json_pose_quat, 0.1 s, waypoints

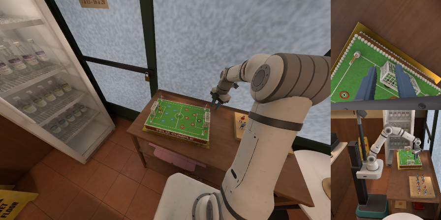R 600 79 168, -1 1 -100, -71 -71 0, 28. Base. Camera -3 181 679, 64 26 -72, 38 -92 0
{"arm": {"position": [0.600, 0.079, 0.168], "rotation": [0.002, -0.924, 0.382, 0.005], "gripper": 0.028}, "base": [0.000, 0.000, 0.000]}

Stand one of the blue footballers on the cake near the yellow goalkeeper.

{"arm": {"position": [0.618, 0.013, 0.156], "rotation": [0.000, -0.883, 0.469, 0.003]}}
